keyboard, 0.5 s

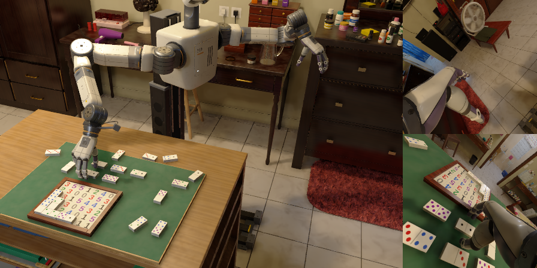R -419 957 1185, -1 100 -3, -33 -3 -94, 59, tips 16 9 125, 23 84 126, 7 83 125, -10 41 66, -22 39 59. L 507 703 1638, 0 100 0, -80 0 60, 96, tips 15 12 123, 21 -106 124, 4 -106 125, -13 -107 122, -28 -104 102. Base. Camera 1814, 1 55 84, 100 -2 0

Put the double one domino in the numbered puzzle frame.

R> f6 x17 thumb -1 6 0 index 0 -8 0 middle 0 -9 0
